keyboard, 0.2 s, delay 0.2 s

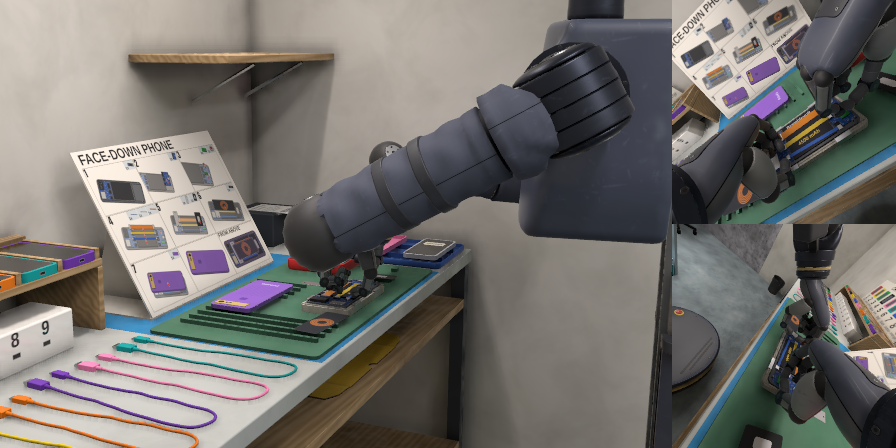R 65 401 1513, -3 100 -7, -40 -7 -91, 0, tips 17 40 106, 20 51 108, 7 44 68, -10 42 60, -22 40 55. L 19 414 1402, -1 100 7, 89 4 -45, 5, tips 17 -33 107, 18 -61 108, 6 -45 73, -10 -40 66, -21 -39 60. Base. Camera 1291, 0 20 98, 100 0 0

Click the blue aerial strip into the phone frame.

L> f2 x1
